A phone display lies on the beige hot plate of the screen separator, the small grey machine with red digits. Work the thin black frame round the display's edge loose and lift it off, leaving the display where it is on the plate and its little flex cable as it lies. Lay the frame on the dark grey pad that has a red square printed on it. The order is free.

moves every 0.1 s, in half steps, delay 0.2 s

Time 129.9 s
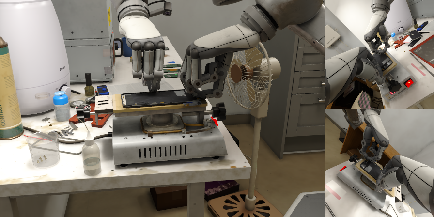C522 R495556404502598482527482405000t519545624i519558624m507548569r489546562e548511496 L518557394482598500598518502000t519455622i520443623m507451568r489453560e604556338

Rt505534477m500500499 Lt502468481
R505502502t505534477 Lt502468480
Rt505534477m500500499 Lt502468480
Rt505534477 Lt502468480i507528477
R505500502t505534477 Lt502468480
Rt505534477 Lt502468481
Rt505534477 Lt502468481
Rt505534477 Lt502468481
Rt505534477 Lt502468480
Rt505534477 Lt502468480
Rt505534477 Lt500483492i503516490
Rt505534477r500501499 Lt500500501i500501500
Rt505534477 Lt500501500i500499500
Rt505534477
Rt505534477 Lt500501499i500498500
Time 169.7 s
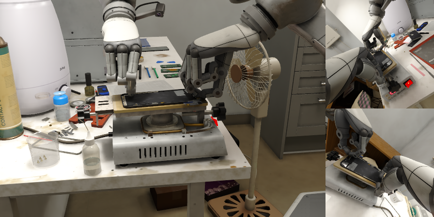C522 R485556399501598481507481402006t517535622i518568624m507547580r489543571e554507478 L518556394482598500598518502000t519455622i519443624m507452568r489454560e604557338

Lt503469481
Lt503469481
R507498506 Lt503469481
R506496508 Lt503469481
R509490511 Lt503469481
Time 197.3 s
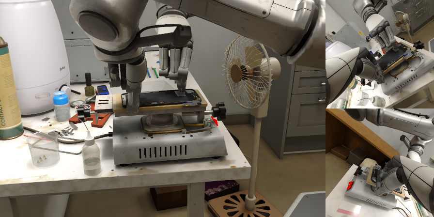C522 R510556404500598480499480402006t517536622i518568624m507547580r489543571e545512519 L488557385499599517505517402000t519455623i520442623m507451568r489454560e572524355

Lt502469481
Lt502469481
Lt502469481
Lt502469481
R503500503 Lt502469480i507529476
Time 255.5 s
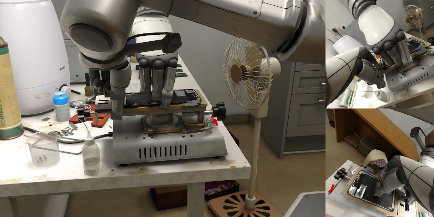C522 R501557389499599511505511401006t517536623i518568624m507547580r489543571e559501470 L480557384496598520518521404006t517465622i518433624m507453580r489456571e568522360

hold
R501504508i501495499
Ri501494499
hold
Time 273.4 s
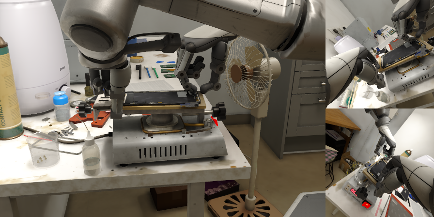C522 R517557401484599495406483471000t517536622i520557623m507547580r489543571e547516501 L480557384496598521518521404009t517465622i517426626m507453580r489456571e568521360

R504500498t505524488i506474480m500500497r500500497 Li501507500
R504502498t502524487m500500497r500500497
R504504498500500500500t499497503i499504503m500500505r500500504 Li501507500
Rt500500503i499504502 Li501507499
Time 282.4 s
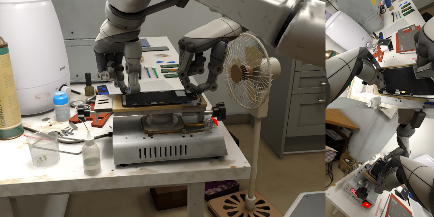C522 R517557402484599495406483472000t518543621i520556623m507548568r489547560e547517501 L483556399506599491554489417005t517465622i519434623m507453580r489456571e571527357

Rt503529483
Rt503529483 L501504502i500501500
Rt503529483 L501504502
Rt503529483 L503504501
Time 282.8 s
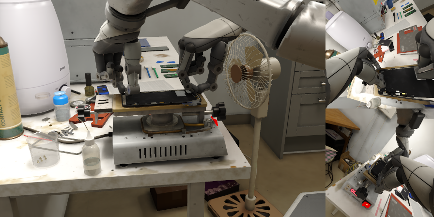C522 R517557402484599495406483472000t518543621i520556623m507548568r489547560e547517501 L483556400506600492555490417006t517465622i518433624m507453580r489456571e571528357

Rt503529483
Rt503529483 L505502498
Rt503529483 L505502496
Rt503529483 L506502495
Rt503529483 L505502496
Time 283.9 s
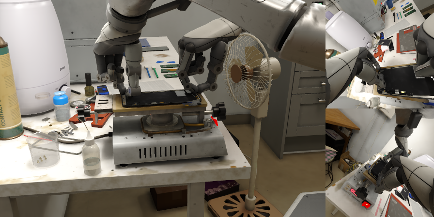C522 R516557402484599495406483472000t518543621i520556623m507548568r489547560e547517501 L483556399505600492555491417006t517465622i518433624m507453580r489456571e572528356

Rt502529483 L505502496500516500500
Rt502529483 L505502496499524498500
Rt502529483 L504502498499532498500i501504499
Rt502529483 L506504499500534500500
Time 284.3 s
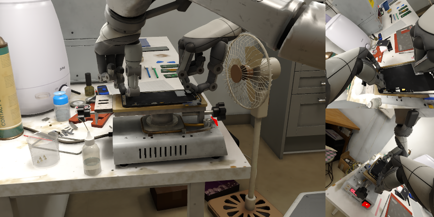C522 R516557402484599495406483472000t518543621i520556623m507548568r489547560e547517501 L483556398504600492548491413007t517465622i518431624m507453580r489456571e572528356

Rt502529483 L509502500500532500500i501505499
Rt502529483 L511502500497526499500
Rt502529483 L513504499497522499500i501506499
Rt502529483 L512504497500514500500
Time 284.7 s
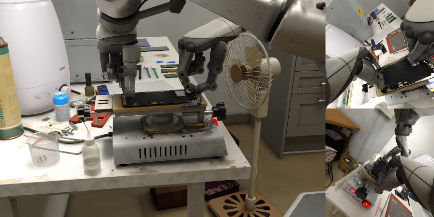C522 R516557402484599495406483472000t518543621i520556623m507548568r489547560e547517501 L484556399502600491527491404007t517465622i518432624m507453580r489456571e569525360

Rt502529483 L512502497500508500500i501506499
Rt502529483
Rt502529483 Li501506499
Rt502529483 L505504496i501507499
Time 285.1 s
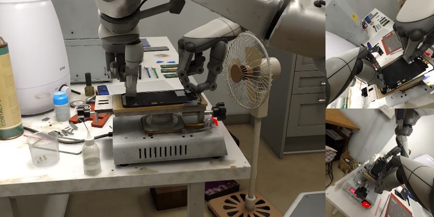C522 R516557402484599495406483472000t518543621i520556623m507548568r489547560e547517501 L485556399501600491518491402006t517465622i518432624m507453580r489456571e568524361

Rt502529483
Rt502529483 L504504494
Rt502529483 L500504491499496498500
Rt502529483 L498504490499492498500
Rt502529484 L496504491500484500500i501507498
Rt502529484 L496504491498478501500
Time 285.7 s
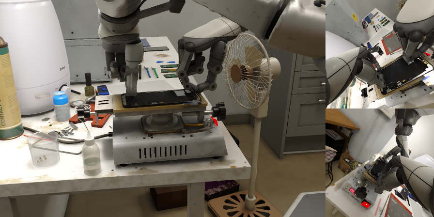C522 R516557402484599495406483472000t518543621i520556623m507548568r489547560e547517501 L485556399502600491519491402006t517465622i519433625m507453580r489456571e568524361

Rt502529483i507471476 L496504491498474501500
Rt502529483 L495504489500470500500i500506497e509506485
Rt502529484 L498502490500466500500
Rt502529484 L500502489500462500500
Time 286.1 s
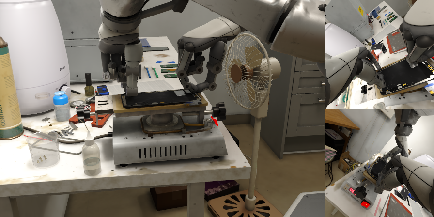C522 R516557402484599495406483472000t518543622i520556623m507548568r489547560e547517501 L484556399503600491535490407005t517465622i519434624m507453580r489456571e569525359

Rt502529483 L500502491500460500500i500505498
Rt502529483 L500502491498460501500
Rt502529483 L503504492498462501500
Rt502529483 L503504492500462500500
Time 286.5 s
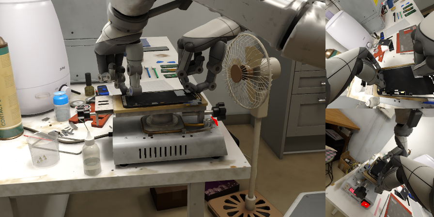C522 R516557402484599495406483472000t518543621i520556623m507548568r489547560e547517502 L484556399506600493558491419005t517465622i518434623m507453580r489456571e572528355

Rt502529484 L503504492500462500500
Rt502529484 L503504492500462500500i500504499
Rt502529483 L503504492500464500500
Rt502529483 L503504492498464501500
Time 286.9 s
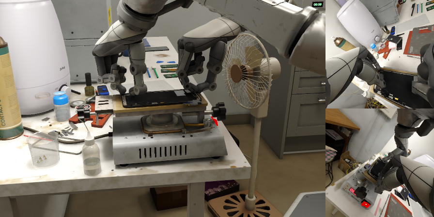C522 R516557402484599495406483472000t518543622i520556623m507548568r489547560e547517501 L484556399507600494578491438005t517465622i519435623m507453580r489456571e575531353

Rt502529483 L503504492497462499500i500503500
Rt502529484 L506504493499462498500
Rt502529484 L506504493500462500500
Rt502529483 L506504493500464500500
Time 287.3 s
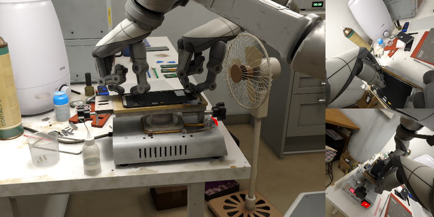C522 R516557402484599495406483472000t518543621i520556623m507548568r489547560e547517501 L484556399509600496592491461005t517465622i518434623m507453580r489456571e576533352

Rt502529483 L505506491499462498500
Rt502529483 L506506489499462498500
Rt502529484 L508506488497460499500i499504499
Rt502529484 L508506483497462499500
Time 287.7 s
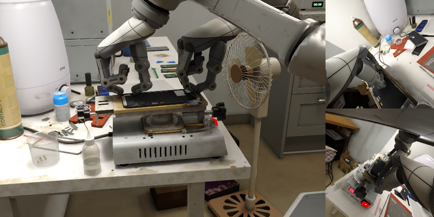C522 R516557403484599495406483472000t518543621i520556623m507548568r489547560e547517502 L484556399509600499599491487006t517465622i519433624m507453580r489456571e576535354

Rt502529484 L507506481499468498500
Rt502529484 L509506481499476498500
R503500497500500500500t502529484 L503500497500506500500i500506499
Rt502529484
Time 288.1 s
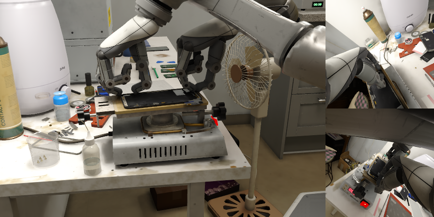C522 R516556403484598495406483472000t518543621i520556623m507548568r489547560e547516502 L484556399509600501599491510006t517465622i518432624m507453580r489456571e575537356

Rt502529483 L505500496500504500500
Rt502529483 Li500506498
R504500494t502529483 L504500494
Rt502529483
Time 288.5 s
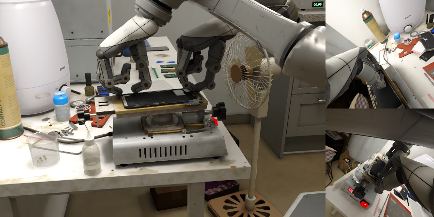C522 R516556403484599495406483472000t518543622i520555623m507548568r489547560e547517502 L484556399509600501599491506006t517465622i518433625m507453580r489456571e575537356

Rt502529483 L505500496
Rt502529483 L503500501
Rt502529483 L499498507
Rt502529483 L497496508500502500500i500506497
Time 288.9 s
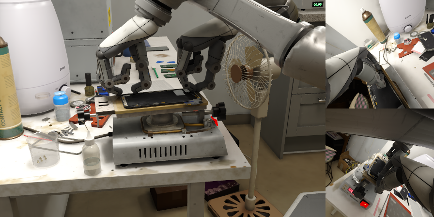C522 R516556403484599495405483472000t518543622i520555623m507548568r489547560e547517502 L484556399509600501599491506006t517465622i518433624m507453580r489456571e575537356

Rt502529483 L496496506500506500500
Rt502529483 L496496502500506500500i499500500
R500498500t502529483 L497498499500504500500i499496501
Rt502529483 L499498498
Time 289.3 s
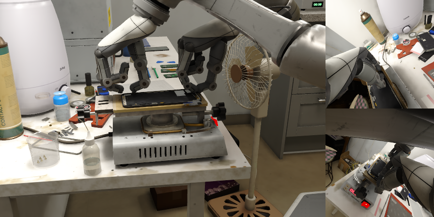C522 R516556402484599495406483472000t518542622i520555623m507548568r489547560e547517502 L483555400509600501600491503003t517465622i519438622m507453580r489456571e574536357

Rt502529483 L501498497500502500500i500497501
Rt502529483 L503498497i500499501
Rt502529483
Rt502529483
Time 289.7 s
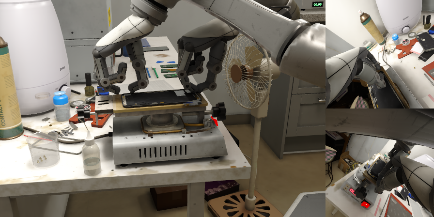C522 R516556402484599495405483472000t518542622i520555623m507548568r489547560e547517502 L482555399509600501600491501005t517465622i519434623m507453580r489456571e574536357

Rt502529483 L501498502
R500498500t502529483
Rt502529483
Rt502529483
Rt502529483 L500500500
Rt502529483
Rt502529483 L501498502
Rt502529483
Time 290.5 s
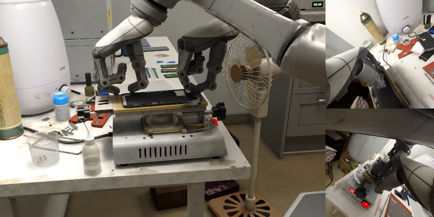C522 R516556402484599495405483472000t518542622i520555623m507548568r489547560e547517502 L482556399509600501600491501005t517465622i519434624m507453580r489456571e574536357

Rt502529483
Rt502529483 L503500497498496501500
Rt502529483 L505502491498490501500
Rt502529483 L507504490500490500500
Rt502529483 L506502495
Rt502529483 L506500499
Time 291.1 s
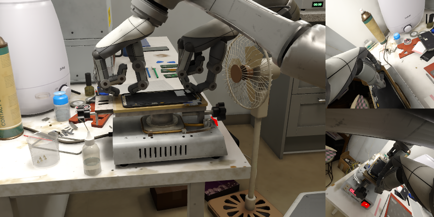C522 R516556402484599495405483472000t518542622i520555623m507548568r489547560e547517502 L483556398509600501599491505005t517465622i519434624m507453580r489456571e574536356

Rt502529483 L505500502
Rt502529483 L508500503
Rt502529483 L508500503
Rt502529483
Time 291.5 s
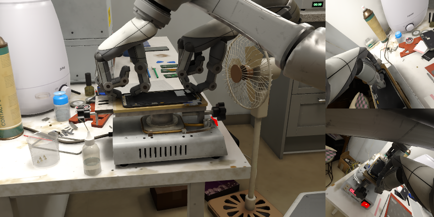C522 R516556402484599495405483472000t518542622i520555623m507548568r489547560e547517502 L483556397509600501599491507006t517465622i519433624m507453580r489456571e575537356

Rt502529483 L505502502i500502499
Rt502529483
Rt502529483 Li500503499
Rt502529483 Li500504499
Rt502529483 L504500500499498498500
Rt502529483 L505500496499496498500i500505499
Rt502529483 L505502491500494500500
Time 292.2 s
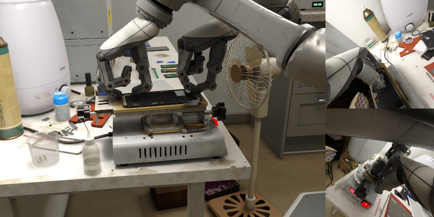C522 R516556402484599495405483472000t518542622i520555623m507548568r489547560e547517502 L484556397509600501599491507007t517465622i518431624m507453580r489456571e575537355

Rt502529483 L506502489500494500500i500505499
R500498500t502529483 L506502489499494498500i500505499
Rt502529483 L506502489499494498500
Rt502529483 L508502488500494500500i500506499
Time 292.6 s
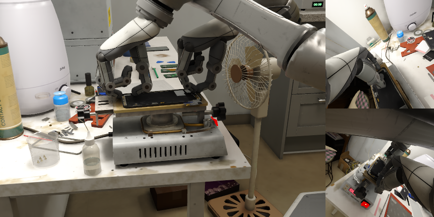C522 R516556402484599495405483472000t518542622i520555623m507548568r489547560e547517502 L484556396509600501599491510006t517465622i518432624m507453580r489456571e576537355

Rt502529483 L508504488500494500500
Rt502529483 L508504488499494498500
Rt502529483 L508504488499494498500i501507498
Rt502529483 L508504488499494498500
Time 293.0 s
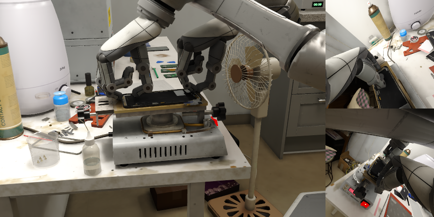C522 R516556403484599495405483472000t518542622i520555623m507548568r489547560e547517502 L485556394508600502599492514006t517465622i518432624m507453580r489456571e576537354

Rt502529483 L508504488499494498500
Rt502529483 L507504486500494500500i501508498
Rt502529483 L509504485500494500500
Rt502529483 L509502487499494498500
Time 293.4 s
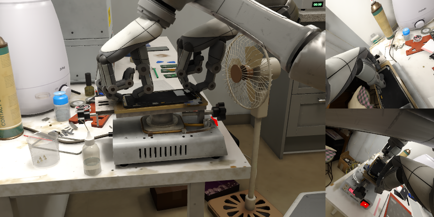C522 R516556403484599495405483472000t518542622i520555623m507548568r489547560e547517502 L485556392509600502598491518006t517465622i518432624m507453580r489456571e577537354

Rt502529483 L508504488499494498500
Rt502529483 L508504488499492498500i501508497
Rt502529483 L509504487i500508497
Rt502530483 L509504487500494500500
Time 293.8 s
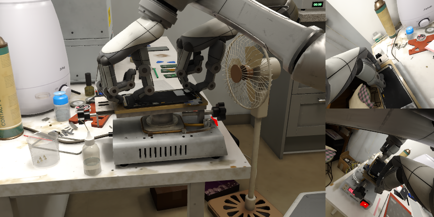C522 R516556403484599495405483472000t518542622i520555623m507548568r489547560e547517502 L485556390508600502597491522006t517465622i518432624m507453580r489456571e577538353

Rt502530483 L509502485500494500500i501509497
Rt502529483 L508502490499494498500i501509497
Rt502529483
Rt502530483
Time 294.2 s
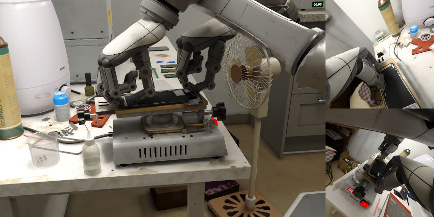C522 R516556403484599495405483472000t518543622i520555623m507548568r489547560e547517502 L486556387508600503596492526006t517465622i518433624m507453580r489456571e578538352

Rt502530483
Rt502530483 L507502497
Rt502529483 L506502495i501510496
Rt502529483 L507502492
Rt502529483 L507502490
Rt502530483 L507502490
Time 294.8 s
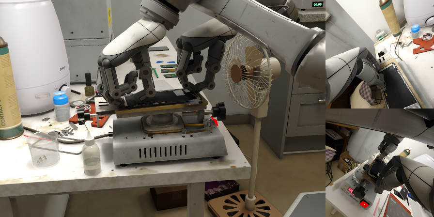C522 R516556403484599495405483472000t518542622i520555623m507548568r489547560e547517502 L486556387508600502596491527006t517465622i518433624m507453580r489456571e578538352

Rt502530483 L505502498500502500500
Rt502530483 L503502512500508500500
Rt502530483 L500502520499510498500
Rt501530483 L501502522499508498500
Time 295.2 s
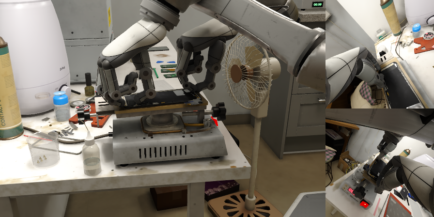C522 R516556403484599495405483472000t518542622i520555623m507548568r489547560e547517502 L486556386508600502596491526005t517465622i518434623m507453580r489456571e579538351

R500498500t501530483 L501502526500508500500
R499498503t501530483i507471475 L501504530500512500500
R498500505t501530483 L501502532502512499500
Rt501530483 L502500528502512499500
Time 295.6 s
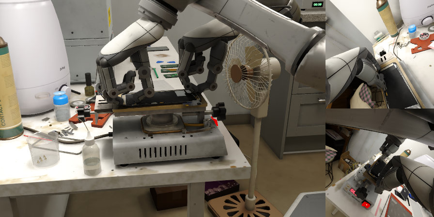C522 R516556402484599495405483472000t518542622i520555624m507548568r489547560e547517501 L485556388508600501597491521006t517465622i518433624m507453580r489456571e578537352

Rt501530483 L502500523500512500500
Rt501530483 L504502518500512500500
Rt501530483 L504502518500510500500
Rt501530483 L503502516499508498500
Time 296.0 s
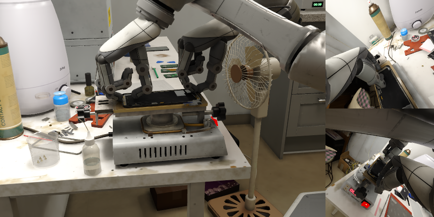C522 R516556402484599495405483472000t518542622i520555624m507548568r489547560e547517502 L484556393509600501599491513006t517465622i518434624m507453580r489456571e576537354

Rt501530483 L504502518499508498500
Rt501530483 L504502518
Rt501530483 L504502518502506499500
Rt501530483 L504502518502508499500
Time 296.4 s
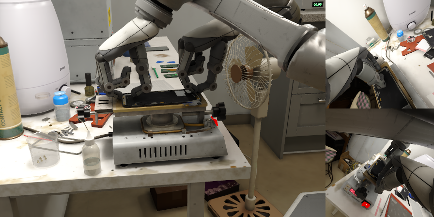C522 R516556402484599495405483472000t518542622i520555624m507548568r489547560e547517502 L484556395509600500599491507005t517465622i518434624m507453580r489456571e576537355

Rt501530483 L505502515
Rt501530483 L505502515e497498503
Rt501530483 L504502514e497498503
Rt501530483 Le497500503
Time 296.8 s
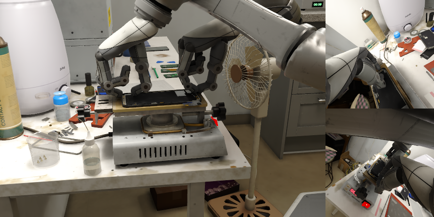C522 R516556402484599495405483472000t518542622i520555624m507548568r489547560e547517501 L484556397509600500600491503005t517465622i518434624m507453580r489456571e575537356

Rt501530483
Rt501530483
Rt501530483
Rt501530483 L506502508500508500500
Rt501530483 L504502509500518500500
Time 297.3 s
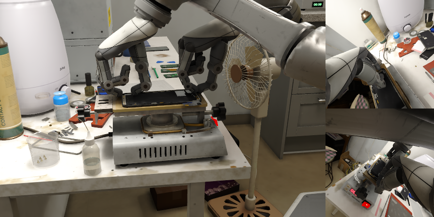C522 R516556402484599495405483472000t518542622i520555624m507548568r489547560e547517501 L484556398509600500600491503005t517465622i518434624m507453580r489456571e575536355

Rt501530483 L503502507499526498500
Rt501530483 L503502507499532498500
Rt501530483 L505502506500534500500i501508497
Rt501530483 L505502506500534500500
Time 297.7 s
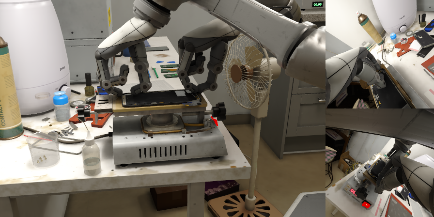C522 R516556402484599495405483472000t518542622i520555624m507548568r489547560e547517501 L484556398509600499599491492005t517465622i518434623m507453580r489456571e575536355

Rt501530483 L505502506500534500500
Rt501530483 L506502508500534500500
Rt501530483 L506502504499534498500
Rt501529483 L506500499499534498500
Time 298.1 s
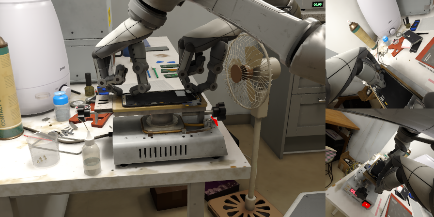C522 R516556402484599495405483472000t518542622i520555624m507548568r489547560e547517501 L483556398508600497595491469005t517465622i518434624m507453580r489456571e576534353

R499498503t501530483 L506500499500534500500i501508497
Rt501530483 L506500499502536499500
Rt501530483 L507500501500536500500
Rt501530483 L507500501500536500500
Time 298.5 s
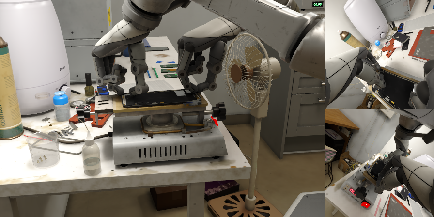C522 R516556402484599495405483472000t518542622i520555623m507548568r489547560e547517502 L483556399507600494584491447006t517465622i518433624m507453580r489456571e575532352

Rt501530483 L506500499499528498500
R500498500t501530483
Rt501530483
Rt501530483
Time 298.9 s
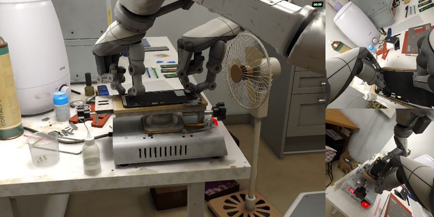C522 R516556402484599495405483472000t518542622i520555623m507548568r489547560e547517502 L483556399506600493569491428006t517465622i518433624m507453580r489456571e574530353

Rt501530483
Rt501530483 L506500499500510500500i501510496
Rt501530483 L506500499500526500500
Rt501530483 L508502499500534500500
Rt501530483 L508500499500536500500
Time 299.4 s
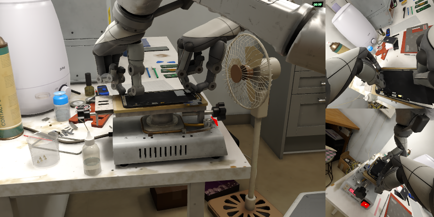C522 R516556402484599495405483472000t518542622i520555623m507548568r489547560e547517502 L483556399505600493564491424006t517465622i518433624m507453580r489456571e573529354

Rt501530483 L508500499499536498500
Rt501530483 L511502500499536498500
Rt501530483 L511502500499532498500
Rt501530483 L510502498498528501500i501509496
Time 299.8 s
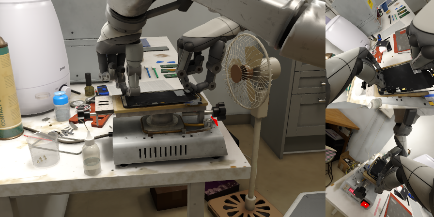C522 R516556403484599495405483472000t518542622i520555623m507548568r489547560e547517502 L484556399503600492545491411005t517465622i518434624m507453580r489456571e572527356

Rt501530483 L507500497498520501500
Rt501530483 Li501508496
Rt501530483
Rt501530483 Li501507496
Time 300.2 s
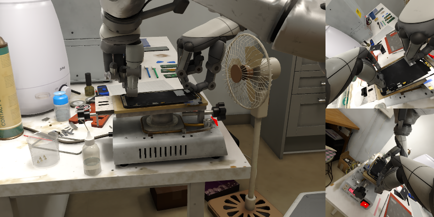C522 R516556403484599495405483472000t518542622i520555623m507548568r489547560e547517502 L485556399501600491527491404005t517465622i518435623m507453580r489456571e570525358

Rt501530483
Rt501530483 L504498498
Rt501530483 L503496503i501507497
Rt501530483 L503492503
Rt501530483 L503486503
Rt501530483 L508482499503500501500i501506497
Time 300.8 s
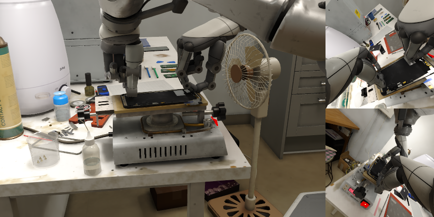C522 R516556403484599495405483472000t518542622i520555623m507548568r489547560e547517502 L485556399502600490526490404005t517465622i519435623m507453580r489456571e569524359

Rt501530483 L514486492505500502500i500499501
R501498497t501530483 L520490487510500502500i499495503
Rt501530483 L527492481514500502500i499494503
Rt501530483 L532492479515500504500
